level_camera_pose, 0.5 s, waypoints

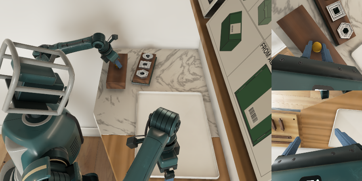R 75 739 501, 0 100 0, -27 0 96, 110. L -95 904 1275, 39 87 30, 63 -1 -78, 29. Base. Camera 986, 0 65 76, 100 0 0
R519685375500600500473500596110 L476726569539587530563499422029 B500500500

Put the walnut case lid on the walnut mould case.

L488713571543587525553499415000
